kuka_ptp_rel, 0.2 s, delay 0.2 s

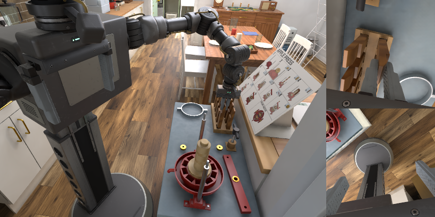R joints 143 31 -89 125 -84 53 -172, 342 -182 1316, 0 0 -100, 0 -100 0, 110. L joints 101 63 -124 97 -65 2 -123, 462 503 924, 1 0 -100, -91 -41 -1, 11. Torso joints 801. Base. Camera 607 -345 1502, -42 68 -60, 85 53 1

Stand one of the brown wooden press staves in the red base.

R: PTP_REL {A1 0.06, A2 -0.03, A3 -0.08, A4 -0.19, A5 -0.13, A6 0.05, A7 -0.25}
L: PTP_REL {A1 2.21, A2 -5.17, A3 1.42, A4 3.98, A5 -1.95, A6 1.95, A7 19.94}
L: GRIP(0.1)
